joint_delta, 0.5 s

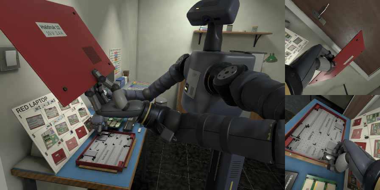R joints 36 31 -34 84 68 -86 -37, 518 -178 23, -23 -9 -97, 36 92 -17, 10, tips 17 29 106, 18 64 108, 6 43 74, -10 40 66, -22 39 60. L joints 47 90 -67 139 -55 -55 -60, 482 321 443, 49 -14 86, -86 3 50, 0, tips 16 -41 123, 21 -54 125, 5 -51 125, -12 -48 118, -28 -53 108. Torso joints 708. Base. Camera 416 723 522, -11 -95 -29, -99 10 4

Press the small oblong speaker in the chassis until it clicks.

R456521519572444547613491t501504500i502491500m500500500r500500500l500500500 L500500500500499499500500t500461476i498522489m500513493r500501499 B500500500
